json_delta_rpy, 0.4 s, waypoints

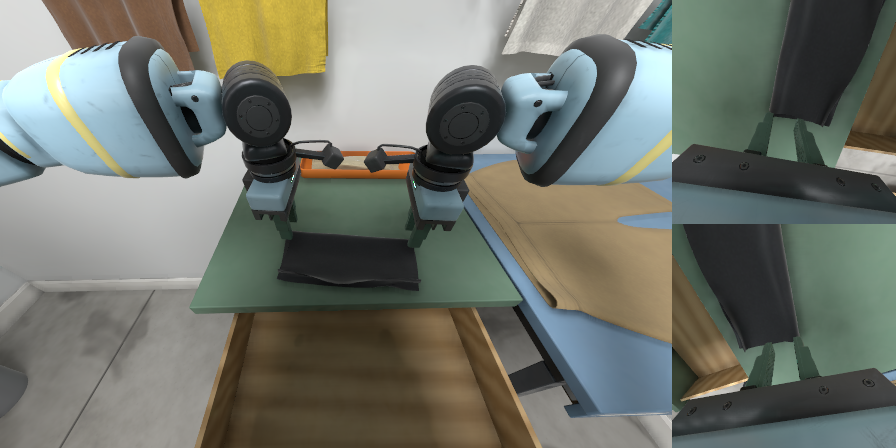R 511 -138 863, 7 -1 -100, 100 -7 7, 28. L 530 86 865, 8 -1 -100, -99 9 -8, 30. Base. Head 0 45. Camera 241 0 1155, 71 0 -71, 0 -100 0

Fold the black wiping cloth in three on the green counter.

{"right": {"position": {"x": 8.1, "y": -1.1, "z": -3.8}, "rotation": {"roll": 0.2, "pitch": 0.6, "yaw": 0.0}, "grip": 0.28}, "left": {"position": {"x": 7.1, "y": -1.5, "z": -3.8}, "rotation": {"roll": 0.0, "pitch": 0.9, "yaw": 0.0}}, "base": {"forward": -0.1, "left": 0.0, "turn_left": 0.0}, "head": {"pan": -0.1, "tilt": -0.1}}
